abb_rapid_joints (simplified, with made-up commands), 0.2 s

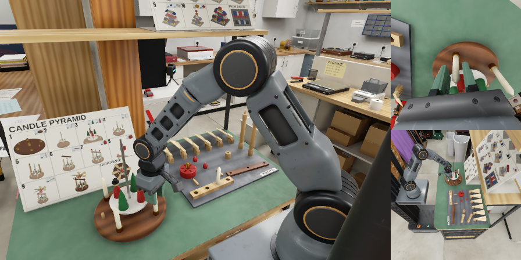R joints -35 32 110 0 38 0, 418 248 107, 1 0 -100, -57 82 0, 28. Torso joints 586. Base. Camera -103 389 622, 78 -42 -47, -47 -88 2
MoveAbsJ [-34.7,31.9,109.7,-0.1,37.9,-0.2], v10, fine, tool0;
g_MoveTo 28.2;
Set_torso [585.9];
Set_base [0.0,0.0,0.0];

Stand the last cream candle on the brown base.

MoveAbsJ [-34.5,26.2,109.3,-0.1,44.0,-0.4], v300, fine, tool0;
